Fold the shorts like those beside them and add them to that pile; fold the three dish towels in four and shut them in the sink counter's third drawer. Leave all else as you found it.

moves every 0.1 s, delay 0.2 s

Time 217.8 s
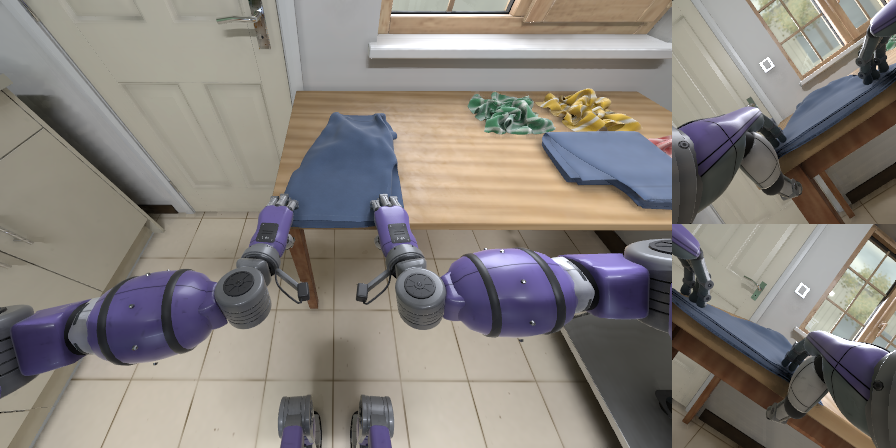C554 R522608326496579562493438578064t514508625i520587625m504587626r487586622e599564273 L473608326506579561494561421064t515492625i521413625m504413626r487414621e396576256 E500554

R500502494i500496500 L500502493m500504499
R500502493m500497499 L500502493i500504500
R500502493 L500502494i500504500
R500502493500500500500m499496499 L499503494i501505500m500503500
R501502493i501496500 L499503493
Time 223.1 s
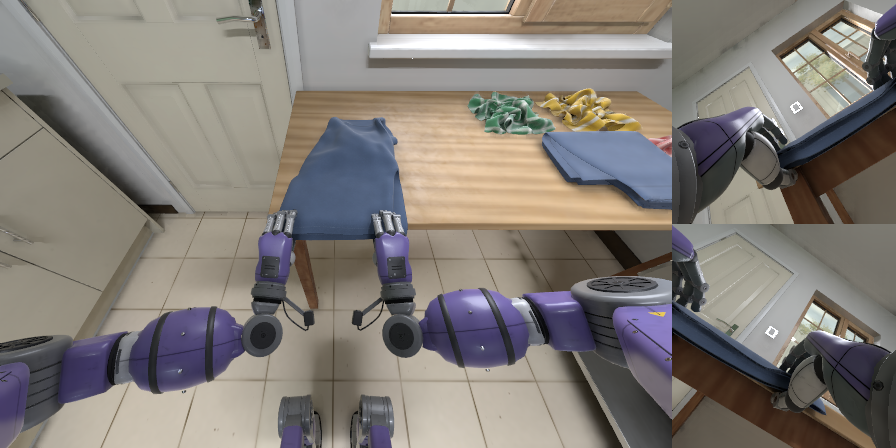C554 R522607324494540592496408540029t515526624i521570626m504570626r487568622e593577267 L474608324508540591497592460036t515475624i521418625m504430626r487433622e401584250 E500554

R500497499496500500500t500509498i500493498m500496498r500495500 L500497499495500501500t500496500m500506500r500504500
R500497499496500500500t502520494i499487496m500493497r500495500 L500496499496500500500m500506500
R500497499497500500500t503528489i499482494m500490496r500495500 L500497500497500500500t499496500m500506499r500504500
R500497499497500500500 L500497500497500500500t499497500m500505499
R500498500497500499500 L500497500497500500500t500497500m500506499r500503500
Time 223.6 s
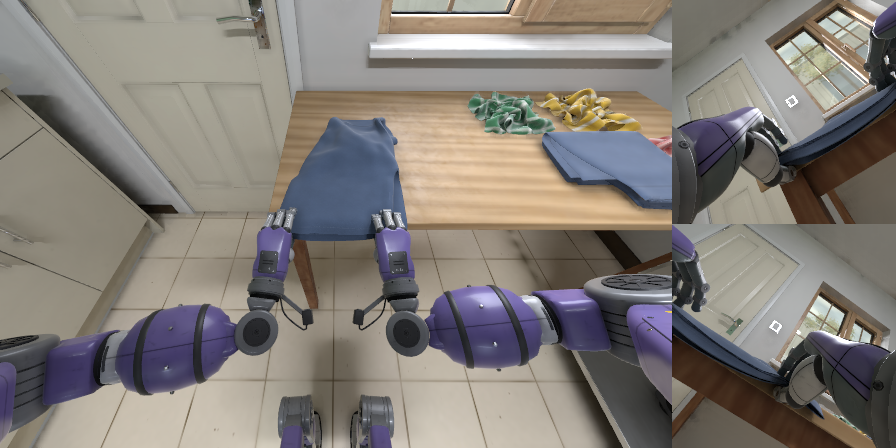C554 R522606323494547588496412547006t516541622i521561624m504562624r487561622e595575267 L474606324508548588496588452029t516471624i521418625m504436626r487438622e399582250 E500554

R500498500497500499500t502516492i500485495m501493498r500498500 L500497499497500500500t500496500
R500498499497500500500t502517492r500498500 L500497499497500500500t500496500
Ri499484494m501492497r500497500 Lt500499500i500501500m500502499r500495500
R500500500m500492497 Lt501489496i500508500m500505498
Rt501516493 Lt502479491i499515498m500508496
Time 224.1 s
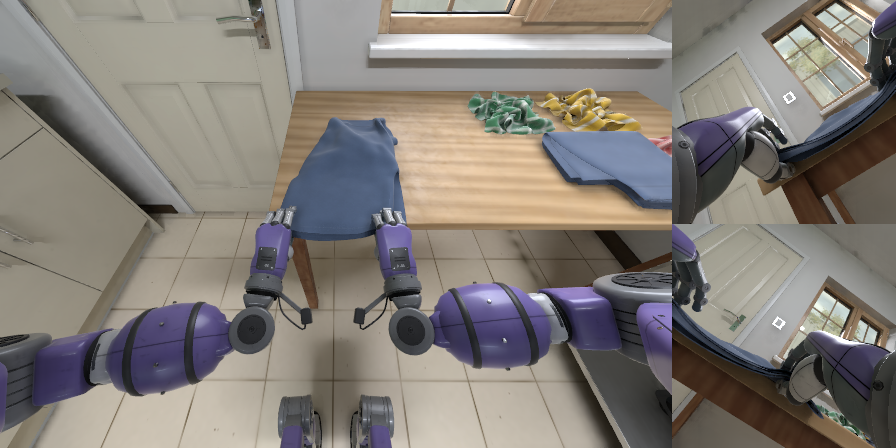C554 R522604323495552586496414551001t517544621i522560625m504560624r487557622e596573267 L474605323508552585496585448021t515466624i521418625m504441626r487442622e398581250 E500554

Rt502518492i499484494 Lt503474488i499517497m501510496
Ri500483494r500499500 Li500512498r500501500
Rt502518491 Lt502485493i500505499m501512496
Rt502519491m500492497r500498500 Lt501487494i500505499r500502500
Ri498482493 Lt501486493i500506498m500513495
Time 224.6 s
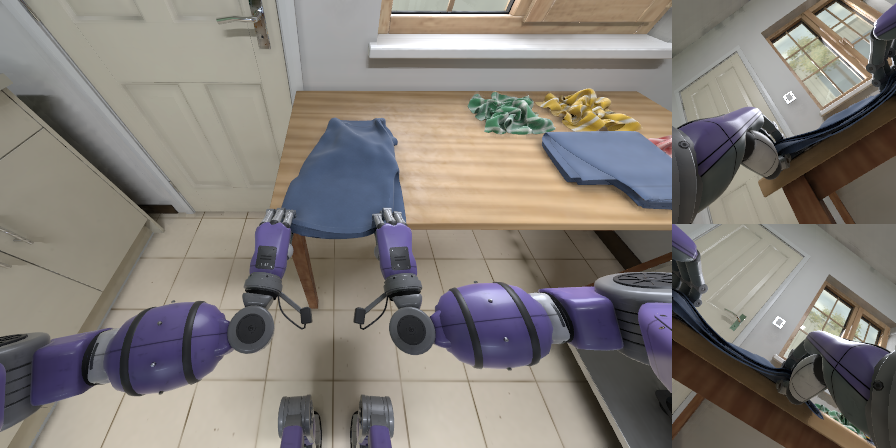C554 R522604323495552586496414551000t517544621i522560625m504559624r487556622e596573267 L474605323508552585496585448000t518451619i521433624m504441626r487437622e398581250 E500554

Lm500514495r500502500
Rt502520490m501491497 Lt501486493i500507498
Lr500502500
Rr501498499 Lt501485493i500508498m502514494
hold
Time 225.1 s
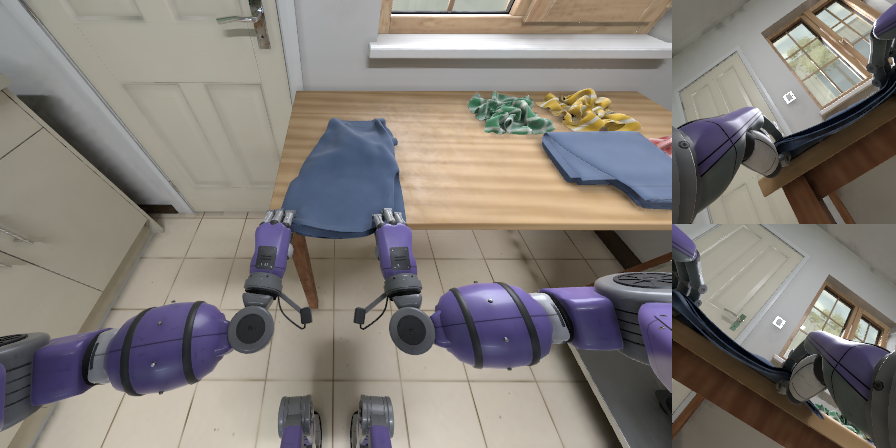C554 R522604323495551586495414551000t516544622i520560625m504558625r487554622e596573267 L474604323508552585496585448000t518449619i520433624m502443627r487441622e398581250 E500554

Lr500501500
Li500509498m502514494r500501500
Lt500485492
R500496500499500500500 L500497500499500500500r500501500
R500487500497500500500e504491504 L500488500497500500500m502515494
R500479500496500500500r500499500 L500480500496500500500
R499477500496500500500i500481493 L500477501496500501500t500484492i500510497r500501500e494490507
R499476501496500500500t502521490 L501476500496500501500e495491508
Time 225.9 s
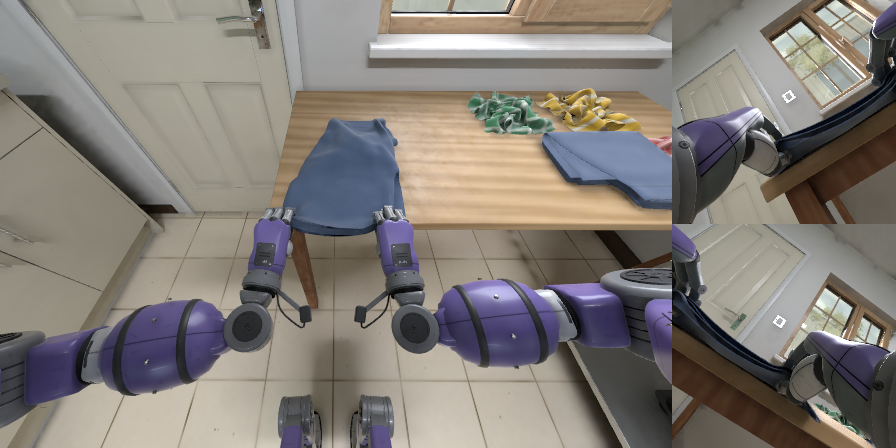C554 R522600323495554584495416554000t516544622i520560625m504557625r488553621e598571268 L474600323507555583496583445000t519448620i520433624m503447626r487442622e397580251 E500554

R500476501497500499500 L501476500496500500500m501511494e496492507
R500477500497500499500m500492496r500499500 L500477500497500500500i500511497r500501500e497492506
R499477500496500500500 L500476501497500500500m502511494
R499477501496500500500m501491496 L500477501497500500500t499485492i500512497
R500477501496500500500 L501477501496500500500
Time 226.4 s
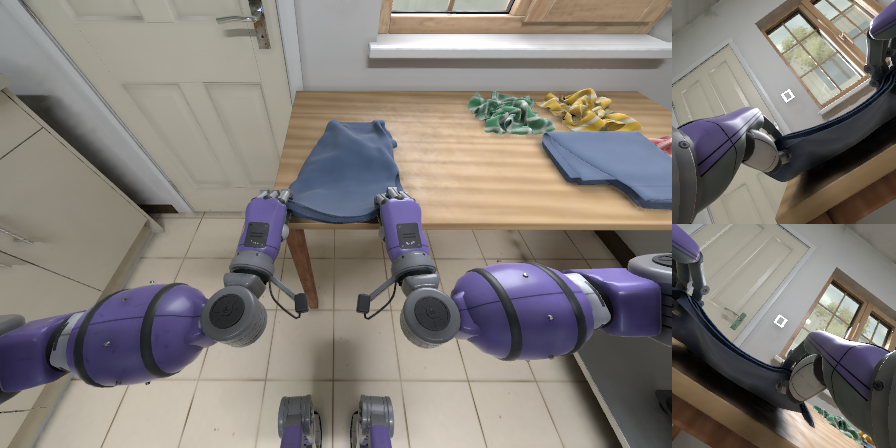C554 R522588323495560580495420560000t517543622i522559626m503557625r488552622e600565270 L474588323507561579495579440000t520447620i521432624m503449625r487444622e395575255 E500554

R500482500t502522489 L501482500
R500491500 L500491500499500500500
hold
hold
hold
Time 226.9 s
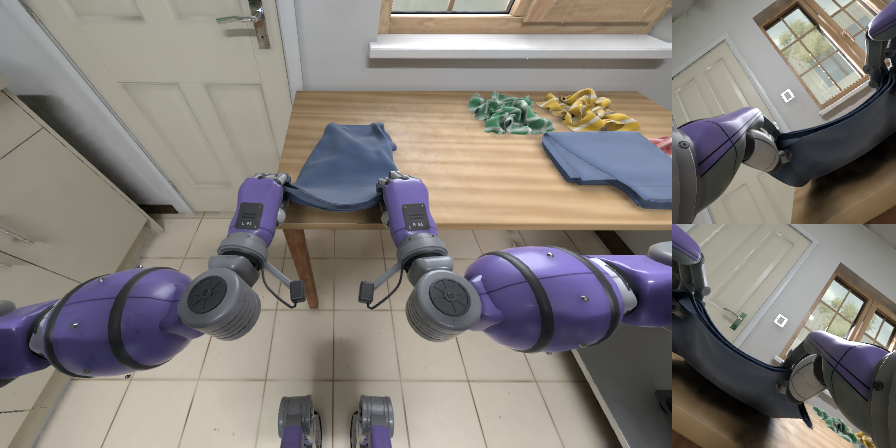C554 R522581323495563577495422563000t517543622i522559626m505557625r488552622e601562271 L474581324507564577495577437000t521447620i521432625m504449625r487444622e394573257 E500554

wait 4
B492496500
B479491500
R501499497500500500500 B464485500
Ri498481492 B453480499
R501498497 B448477499
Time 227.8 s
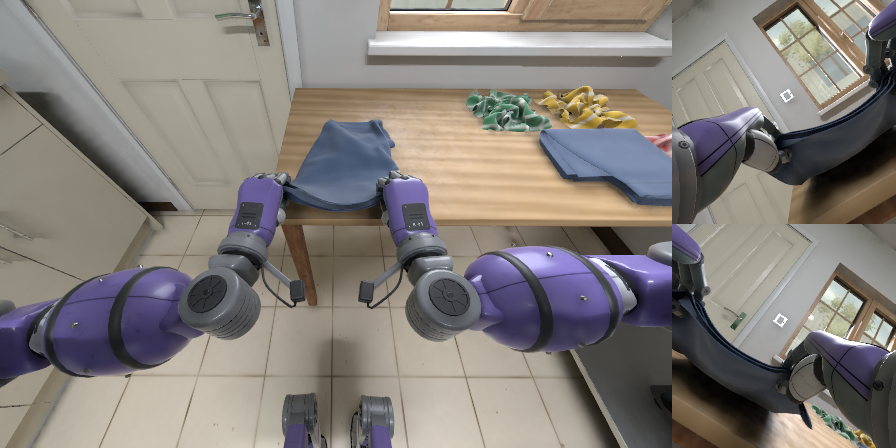C554 R522581323495563577495423563000t517543622i522559626m505557625r488552622e600562273 L474581323507564577495577436000t521447620i521432625m504449625r487444622e393573259 E500554

B448477499
B455480500
B466485500
B479491500
hold
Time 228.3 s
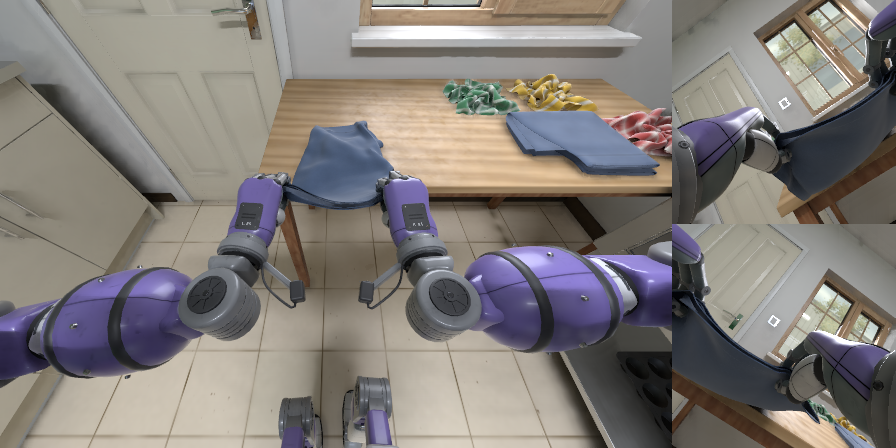C554 R522581323495563577495422563000t517543622i523559626m505557625r488552622e601562272 L474581324507563577495577437000t521447620i521432625m504449625r487444622e394573258 E500554

L499501502499500500500
hold
hold
hold
hold
